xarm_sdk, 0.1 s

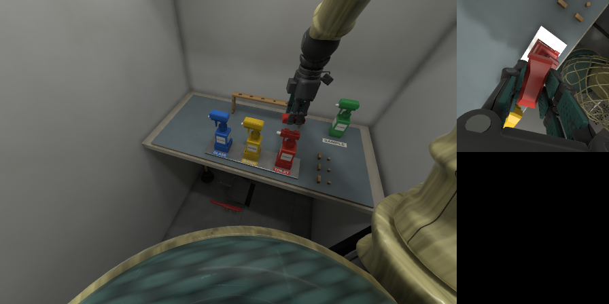R 556 -352 256, 0 0 -100, -96 28 0, 28. Camera 126 -17 643, 63 -15 -76, -22 -97 0
arm.set_servo_cartesian([556.4, -351.5, 255.9, 179.9, -0.3, -106.4])
arm.set_gripper_position(216)

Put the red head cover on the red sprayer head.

arm.set_servo_cartesian([538.4, -345.6, 258.7, 179.8, -0.3, -119.9])
arm.set_gripper_position(0)
